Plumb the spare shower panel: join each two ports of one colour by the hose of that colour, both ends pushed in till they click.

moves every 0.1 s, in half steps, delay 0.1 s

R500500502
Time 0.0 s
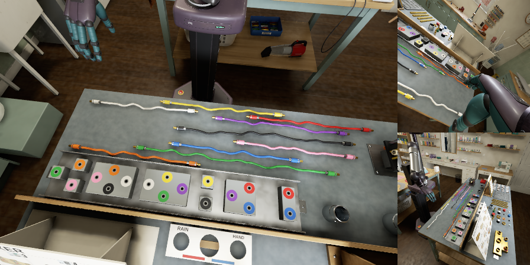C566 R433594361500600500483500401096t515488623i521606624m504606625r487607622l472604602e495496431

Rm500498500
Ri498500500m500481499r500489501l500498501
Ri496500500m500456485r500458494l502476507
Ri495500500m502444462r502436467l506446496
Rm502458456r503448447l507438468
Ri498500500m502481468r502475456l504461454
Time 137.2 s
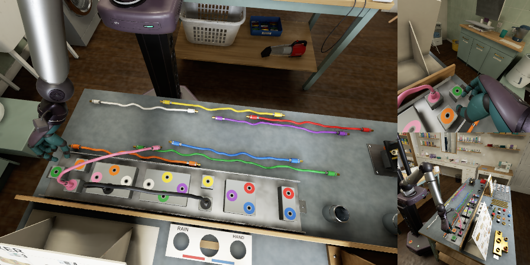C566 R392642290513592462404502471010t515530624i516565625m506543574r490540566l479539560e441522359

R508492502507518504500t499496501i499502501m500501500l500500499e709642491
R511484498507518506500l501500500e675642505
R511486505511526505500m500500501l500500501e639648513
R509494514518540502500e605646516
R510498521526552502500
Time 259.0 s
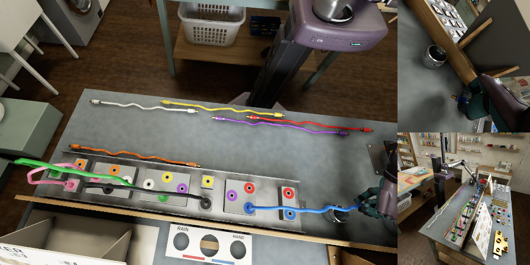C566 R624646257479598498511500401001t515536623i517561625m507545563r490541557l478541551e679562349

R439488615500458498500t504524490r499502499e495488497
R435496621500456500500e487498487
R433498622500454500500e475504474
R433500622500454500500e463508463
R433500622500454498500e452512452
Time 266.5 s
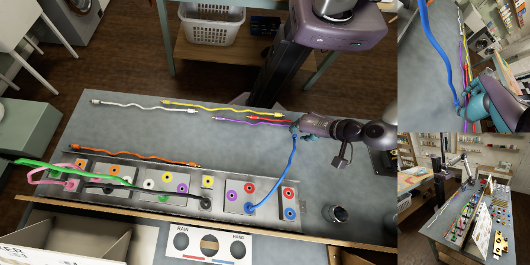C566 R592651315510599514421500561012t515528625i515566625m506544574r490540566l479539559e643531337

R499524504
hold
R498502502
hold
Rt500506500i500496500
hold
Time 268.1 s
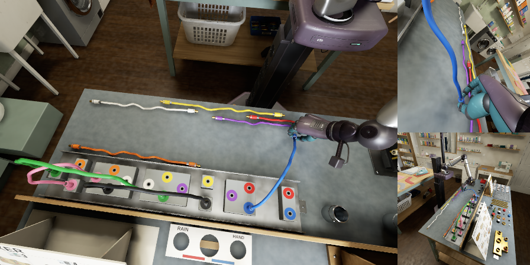C566 R592655315509599512421500561001t514537623i517561625m506544570r490540562l479540556e645534336

Rt505527488m500500497r500500497l500500498
hold
Rt506527488m500500497r500501497l500501498
hold
Rm500500497l500501498
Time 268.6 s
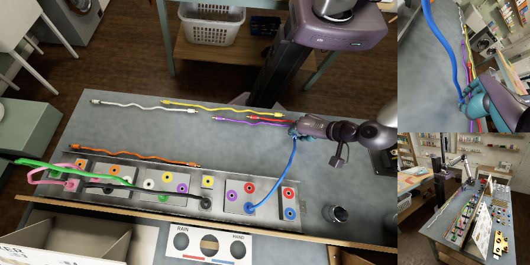C566 R592655315509599512421500561001t514537623i516561625m506544566r490540558l478541553e645534336

hold
R498486500498500502500t506526489i505473488m500501498r500501499l500501499
R497464493495500505500t506525489i505474488m500501498
R493448470488502509500i505475489r500501499
R484446437478506517500t504524490r500502499
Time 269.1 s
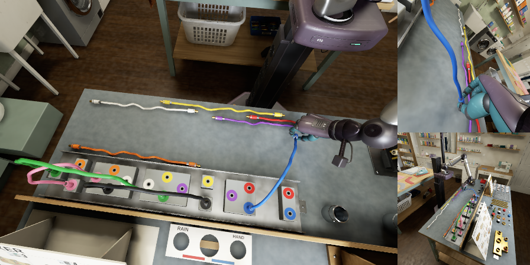C566 R592652314507599510421500561001t516536624i515561625m506545563r490541557l478542551e645532337

R475454410467508525500i505476490
R472466397462508532500
R474476398461510534500
R476480400461510536500
R477482402459510536500
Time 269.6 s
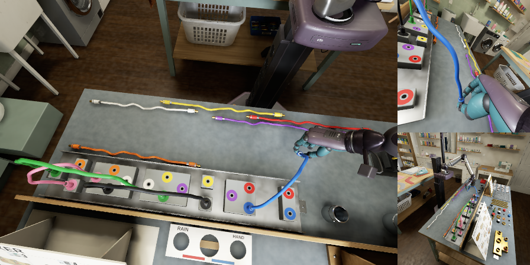C566 R586644293487598486425500566001t516536624i515561625m506545562r490543556l478542551e652534339

R475484402459508536500t503523491
R474484398461508536500
R472484391463510537500e516594477
R471486387466508533500e497594470
R464490387471506528500e472590463
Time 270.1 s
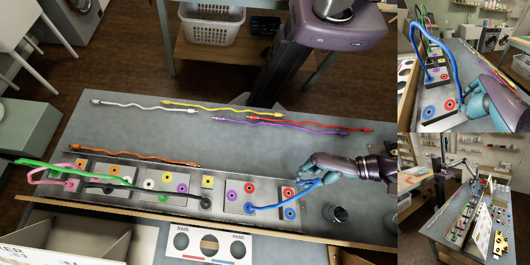C566 R580640269460583461430500571002t516536624i516560625m506545562r490543556l478542551e660550336

R466498400481504520500
R470508423490502510500
R480512452
R488508479
hold
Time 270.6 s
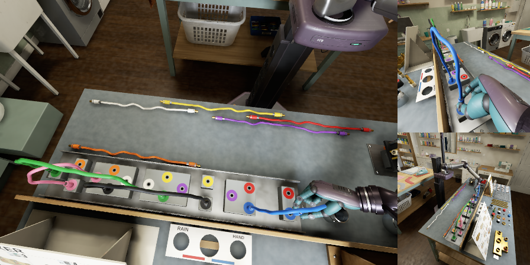C566 R574640250450573454432500573002t516536624i516560625m506545562r490543556l478542551e652566329

hold
hold
R498504502503500497500
R496506501506500493500
R496508501508500492500
R495508503508500492500
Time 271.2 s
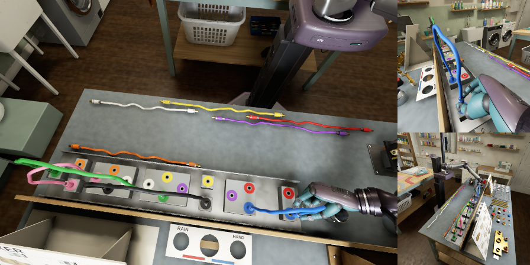C566 R574641250451575455432500573002t516536624i516560625m506545562r490543556l478542551e650567328

R495510503
R497510503
R498512502500500498500
R497510503
R498510502
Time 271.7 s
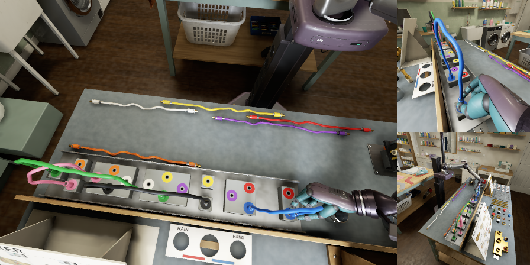C566 R573644250454578458432500573002t516536624i516560625m506545562r490543556l478542551e647567327

R500510502
hold
hold
Rt501523490i504477490
hold
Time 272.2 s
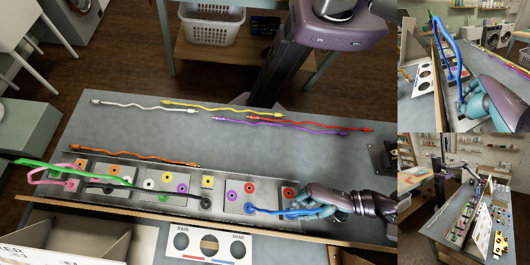C566 R573645250454578458432500573002t517536624i516560625m506545562r490543556l478542551e647568327

hold
R498506500
R500510498
R500512498
R502516500
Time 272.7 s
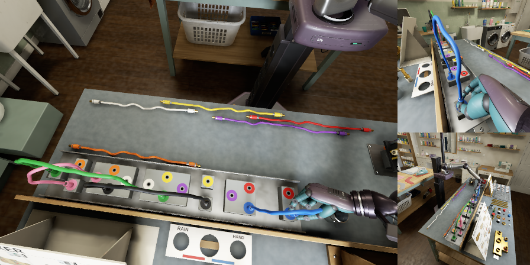C566 R573645250454578458432500573001t517536624i517560625m506545562r490543556l478542551e646568327

hold
R500514500
hold
hold
hold
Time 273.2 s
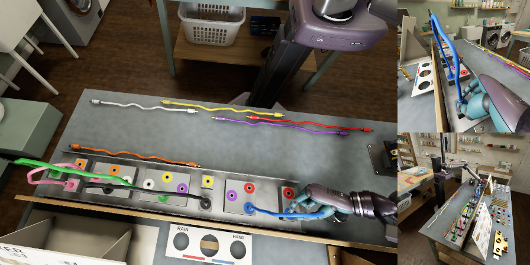C566 R574646250454578458432500573002t516536624i517560625m506545562r490543556l478542551e646569326

R500514502t503532484i505468483
R500520502t504534483i506466482
R502526500t504535482i506466481
R502530500
R502534500
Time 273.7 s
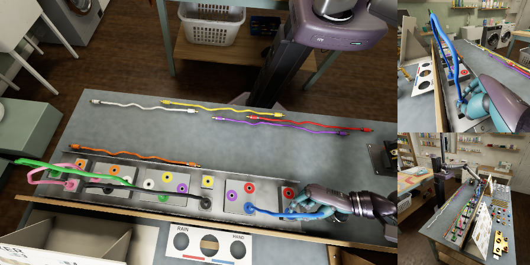C566 R574646250453578457432499573001t516536624i517560625m506545562r490543556l478542551e646570326

R500538500
hold
R500534500
hold
hold
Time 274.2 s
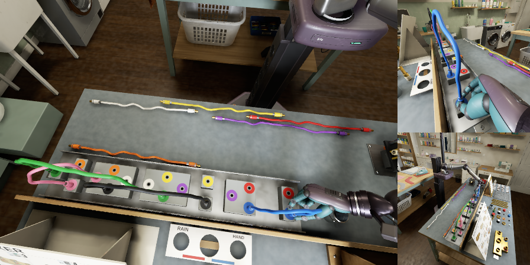C566 R574648250453577457432499573001t518537623i516560624m506545562r490543556l478542551e646571326

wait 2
R500514500
R500502502t501527488i504473488
R498496502t500510497i501490497
R498492502t500499500i500501500
R497492503t500497500i499503500
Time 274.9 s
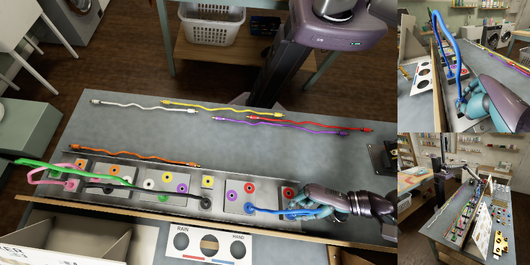C566 R574648250454578458432500573001t518536624i517561625m506545562r490543556l478542551e646570326

R501492506t501495500i500504500
R515488522t499490500i500507500m500499505r500498504l501498502
R532484538500496498500t498491500m500498507r500499504l500499503
R542482559508484494500t497494500i499502500m500499509r500498507l501498506
R543482571515470487500m500500506l500499504
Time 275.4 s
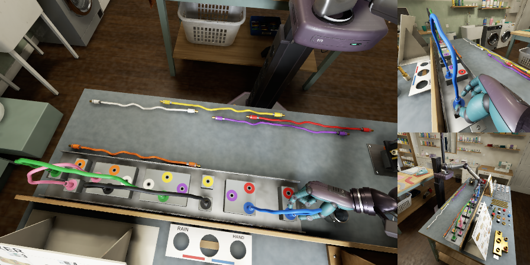C566 R576646253455578458432500573014t517527624i516569625m506544566r490542559l478540553e650567328

R534486577522458483500m500500505r499500504
R526492576530448478500m500500502r500500502l500500502
R519496570534444479500m500500502r500500502
R514498563535442481500t500503500i500497500r500499502l501500503
R513498558536442486500t500508499i501492499m500501500r500500501l501500501
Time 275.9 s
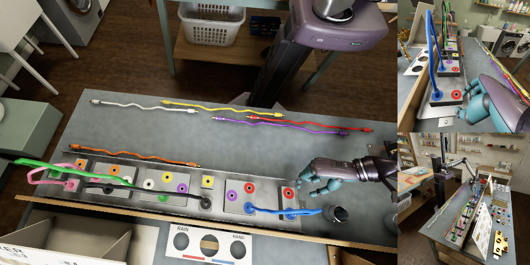C566 R584644268478590461412500548016t515525624i515568625m506543573r490541564l478539558e658546337

R510498556538442488500t500503500i500498500m500500501r500500501l500500501
R510500554539442492500t500511497i501489497m500500499r500500499l500500499
R508500553538444494500t499498501i499502501m500500501r500500501l500500501
R511502552539444499500t500509497i501490497m500500499r500500499l500500499
R511500550539442501500t500494502i499506502m500500501r500500501l500500501
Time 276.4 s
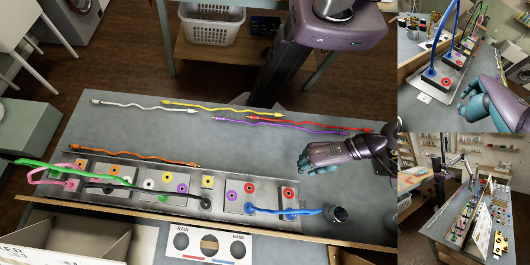C566 R588644280498599483400499506003t515534623i516560624m506543574r490540565l479539559e652531341

R511502550538442505500
R512502548537442509500
R514502548538442513500
R515502549536442514500e514488518
R515502551535442518500e528496521
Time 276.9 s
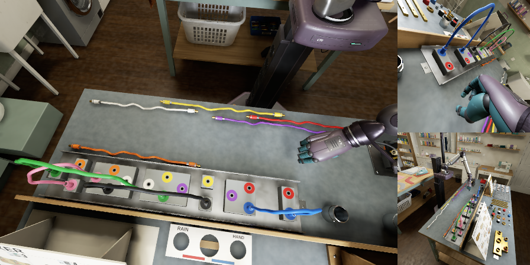C566 R590645292495599512407499463011t515528624i515565626m506543575r490540566l478539560e650525344

R517504553532444522500e546504525
R518504555529444525500e569516532
R518504557529444527500e588532539
R519504560526442529500e609550552
R519506562523442532500e628572568
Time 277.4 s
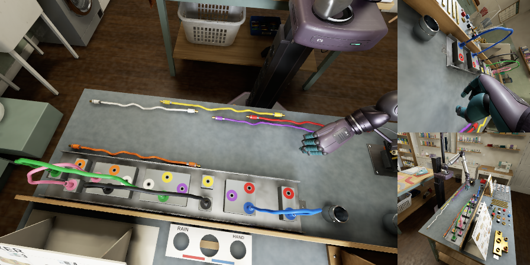C566 R593645304470591528431499427011t515528624i515565626m506543575r490540566l478539560e661526350

R520508566519442533500e645604591
R521508570517444535500e655638622
R520506574515446534500
R520504574511450531500
R516502565505464524500
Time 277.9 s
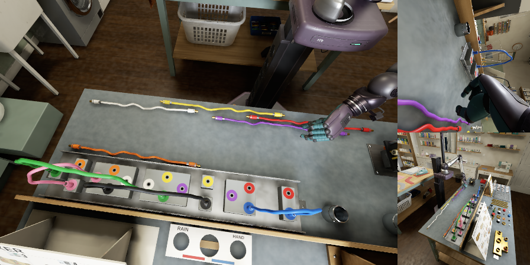C566 R597647318438575521469500405011t515528624i515565626m506543575r490540566l478539560e692550372

R512500554503476515500
R505500534
hold
hold
hold
